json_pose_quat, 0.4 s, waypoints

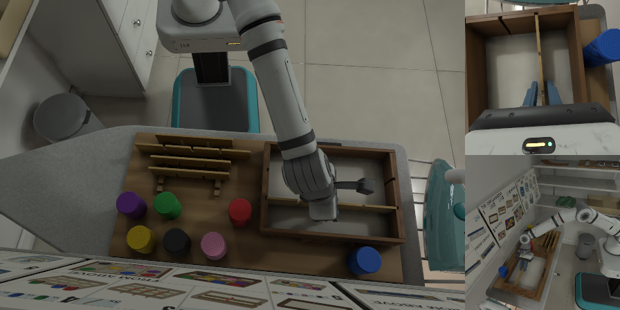R 714 324 927, 5 43 -90, 99 -12 0, 20. Base. Camera 892 113 1649, -39 -2 -92, 3 100 -3
{"arm": {"position": [0.714, 0.324, 0.927], "rotation": [0.146, -0.729, -0.648, -0.164], "gripper": 0.020}, "base": [0.000, 0.000, 0.000]}

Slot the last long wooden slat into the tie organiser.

{"arm": {"position": [0.713, 0.322, 0.979], "rotation": [0.147, -0.730, -0.648, -0.163]}}
